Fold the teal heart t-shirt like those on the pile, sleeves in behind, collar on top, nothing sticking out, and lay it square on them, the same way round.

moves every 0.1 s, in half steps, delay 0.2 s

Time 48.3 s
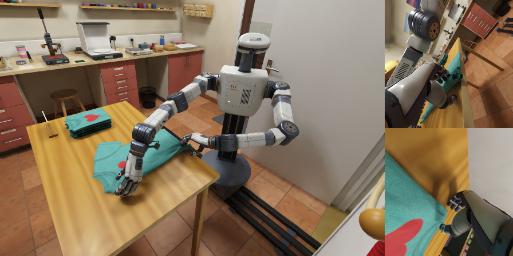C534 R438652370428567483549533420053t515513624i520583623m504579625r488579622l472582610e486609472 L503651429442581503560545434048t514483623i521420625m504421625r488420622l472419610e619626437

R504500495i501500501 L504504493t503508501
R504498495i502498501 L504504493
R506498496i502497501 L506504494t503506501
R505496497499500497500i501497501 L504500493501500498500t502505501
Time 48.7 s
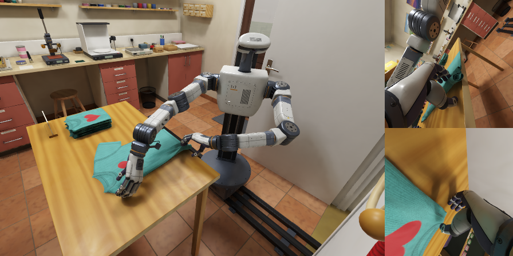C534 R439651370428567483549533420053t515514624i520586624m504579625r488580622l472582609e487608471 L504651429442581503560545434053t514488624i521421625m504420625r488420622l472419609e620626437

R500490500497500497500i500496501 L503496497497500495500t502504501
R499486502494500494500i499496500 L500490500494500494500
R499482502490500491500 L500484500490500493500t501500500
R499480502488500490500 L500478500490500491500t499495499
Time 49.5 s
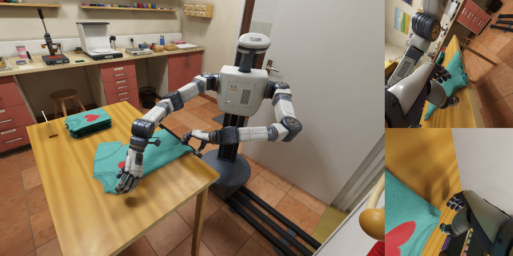C534 R440646369433571477552522417050t515514624i521579625m504579625r488580622l472582609e479609477 L505646427449586496563534431053t516488624i521421625m504420625r488420622l472419609e619618435

R501482503490500493500e478502516 L500484500490500491500
R499488502494500494500e486500512 L500488500494500494500
R500494500
hold
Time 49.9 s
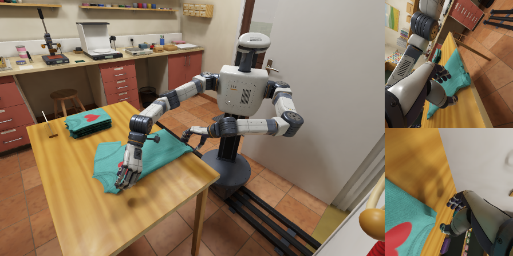C534 R441642369438574472553512416050t515514624i521579625m504579625r488580622l472582609e473609481 L505642427455589489566524428050t515486624i521421625m504420625r488420622l472419609e618610435

hold
hold
hold
L500500500 B499499500
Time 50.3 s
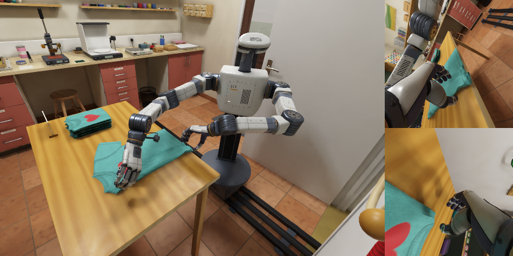C534 R441641369440574471553510416050t515514624i521579625m504579625r488580622l472582609e473609481 L505641427456589488566522428050t515485624i521421625m504420625r488420622l472419609e618610435

B495493500
B488481500
B481470499
R492500506498500499500 B478466499
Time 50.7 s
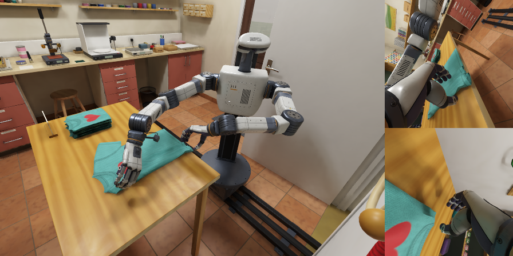C534 R440641370439574471553511416050t515514624i521579625m504579625r488580622l472582609e472609482 L505641428456589488566523428050t515485624i521421625m504420625r488420622l472419609e617610436

B481472499
R503500499 B490486500
B498497494
B502502483
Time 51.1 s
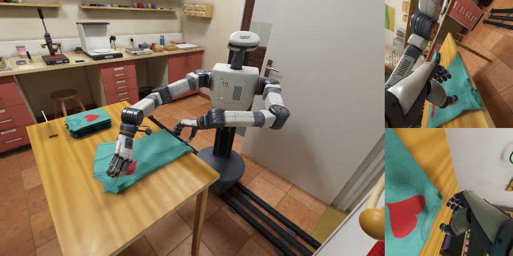C534 R428641383440574471553510416050t515514624i521579625m504579625r488580622l472582609e462609494 L493641440456589488565522428050t515485624i521421625m504420625r488420622l472419609e606610447

B502501477
B500500483
hold
hold
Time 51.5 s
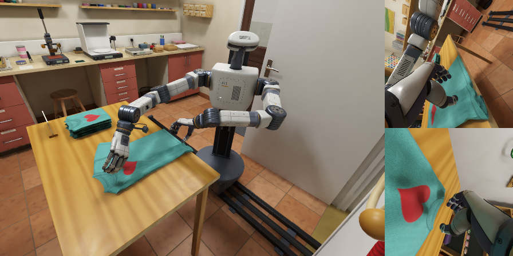C534 R422642388438574473549510414050t515514624i521579625m504579625r488580622l472582609e458609499 L489641443456589490563523425050t515485624i521421625m504420625r488420622l472419609e601610446

hold
hold
hold
hold
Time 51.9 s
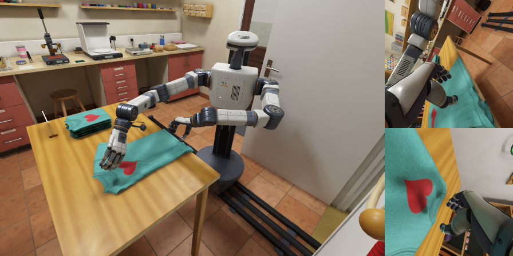C534 R420641390438574474548510413050t515514624i521579625m504579625r488580622l472582609e458609500 L487641444455589490562523425050t515485624i521421625m504420625r488420622l472419609e600610446

hold
hold
hold
hold
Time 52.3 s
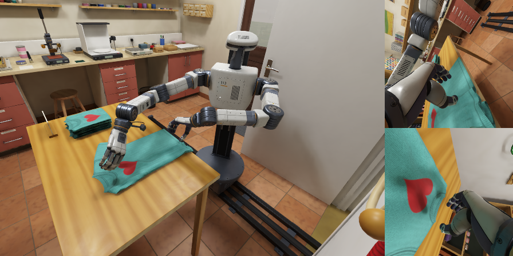C534 R419641390438574474548510413050t515514624i521579625m504579625r488580622l472582609e457609500 L487641445455589490562523425050t515485624i521421625m504420625r488420622l472419609e600610446

R494500504499500497500t500501500r500497500l500497500 L493500510499500497500t500499500r500503500l501503500
R487500508497498495500t501510499i500495500m500498500 L486502519496498494500t501491499i500504500m500502500
R482504511496498494500t500503500i500497500m500497500 L477502526494498494500t500497500i500503500m500503500l500502500
R479506512494496492500t501512498i500493499m500496499 L476502528492498491500t500489499i500506500m500504500
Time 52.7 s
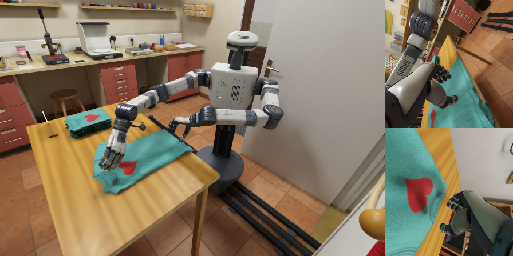C534 R419641391439575473549509413049t515515624i521579625m504579625r488579622l472580609e457609501 L486642446457589490562521425049t515485624i521421625m504420625r488421622l472420609e599609446

R479508514492496491500t499497500i500500501m500499500 L476506530492498491500t499503500i500500501m500502500
R478510516493496489500i500501501 L474508529492496491500i500499500
R478514516493496489500t499494501 L473512531493496489500
R478514516493498489500 L474514529493498489500
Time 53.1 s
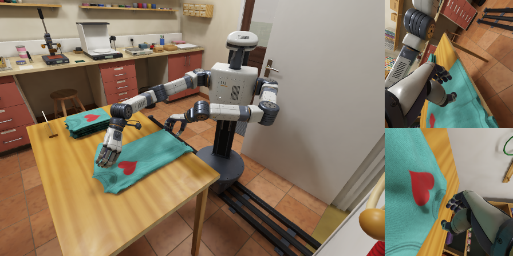C534 R415643394444577468551502414039t515521624i521575625m504576625r488577622l472579609e454611504 L481643452462591484565513425039t515479624i521425626m504424625r488423622l472421609e594605448

R482516515494498492500 L477516526492498491500e470478514
R484516516496498494500 L478518524494498494500
R487524515 L481520521
R488526513 L484524518
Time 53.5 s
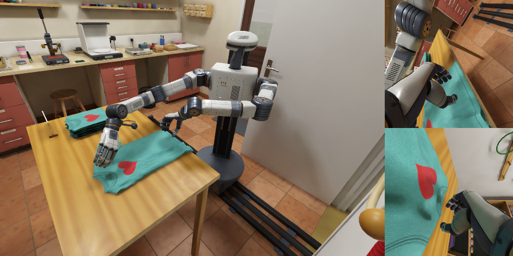C534 R411646397450578464553495415044t515517624i521576626m504576625r488577622l472579609e451615508 L476646457469593478567505426044t514483624i521424625m504424625r488423622l472421609e587601451

R491526510 L488526513
R493520508 L491522510
R496512505 L496512507
hold
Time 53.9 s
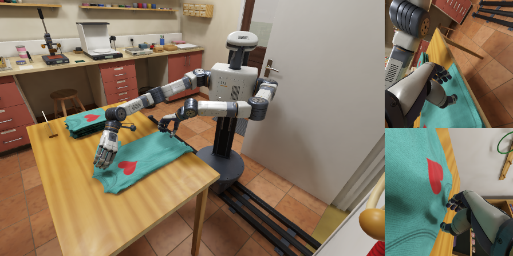C534 R408651399450579463553494415044t515517624i521576626m504576625r488577622l472579609e450618510 L473651461470593477567504426044t514483624i521424625m504424625r488423622l472421609e583603453

L500500500
hold
hold
hold
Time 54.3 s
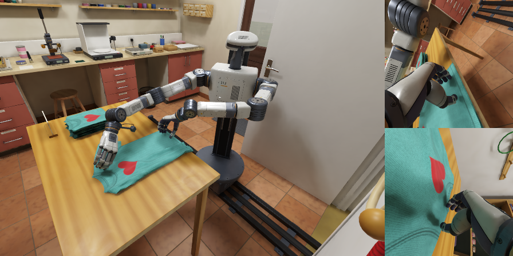C534 R408652400450579463553494415044t515517624i521576626m504576625r488577622l472579609e449619511 L473652461470593477567504426044t514483624i521424625m504424625r488423622l472421609e582603453

hold
R501498498
hold
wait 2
R502504501 L500504500
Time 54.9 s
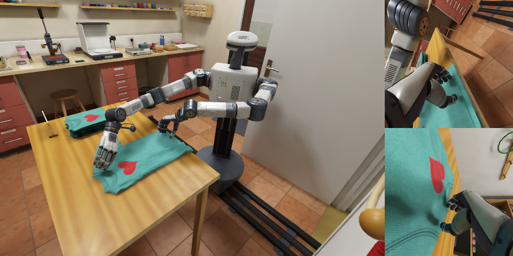C534 R408652400450579463553494415044t515517624i521576626m504576625r488577622l472579609e450619511 L473652462470593477567504426044t514483624i521424625m504424625r488423622l472421609e582603453

R503510499 L503508499
R501512498 L503510499
R501508498 L501508498
R500506500 L501506498
R500506500 L500506500
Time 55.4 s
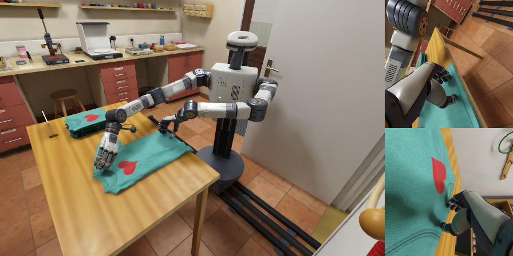C534 R408653399450579463553494415044t515517624i521576626m504576625r488577622l472579609e450619510 L473653461470593477567504426044t514483624i521424625m504424625r488423622l472421609e583604453

hold
R500504500 L500504500
R500504500i500500499
hold
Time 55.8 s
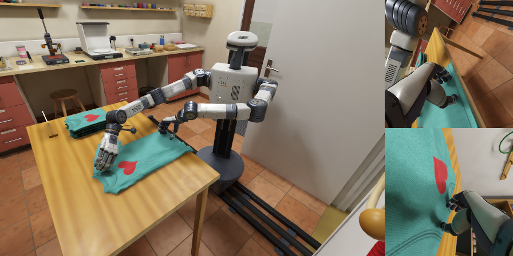C534 R408654399450579463553494415044t515517624i521576626m504576625r488577622l472579609e450620510 L473654461470593477567504426044t514483624i521424625m504424625r488423622l472421609e583605453

Rt501500500i501501499
Ri501501500 Lt501500501
Rt501505500i500496500m500496500r500495500l500495500 Lt501495500i500504500m500505500r500506500l500504500
R501502498 L501504496
R504502495498500499500m500496500r500495500l500495500 L504504495t500495500i500504500m500505500r500506500l500504500
R504502495t500504500i500496500m500496500r500495500l500495500 L504504493502500501500t500496500i500504500m500505500r500506500l500504500
